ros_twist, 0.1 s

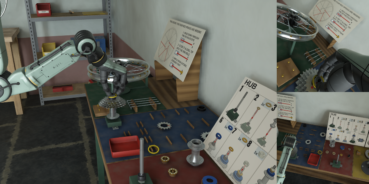R 468 86 151, -3 5 -100, 88 47 0, 18, tips 19 39 149, 31 74 150, 8 77 150, -13 51 68. Base. Camera 402 -979 586, 15 91 -38, 99 -16 -1

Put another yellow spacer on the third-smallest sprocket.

twist: {linear: {x: 0.000, y: 0.000, z: 0.000}, angular: {x: 0.00, y: 0.00, z: 0.00}}
gripper: {position: 0.026}
thumb: {thumb_x: -0.005, thumb_y: -0.056, thumb_z: 0.008}
index: {index_x: 0.001, index_y: 0.037, index_z: 0.007}
middle: {middle_x: 0.000, middle_y: 0.021, middle_z: 0.005}
ring: {ring_x: 0.000, ring_y: -0.007, ring_z: 0.033}
cmd_vel: {linear: {x: 0.000, y: 0.000}, angular: {z: 0.00}}
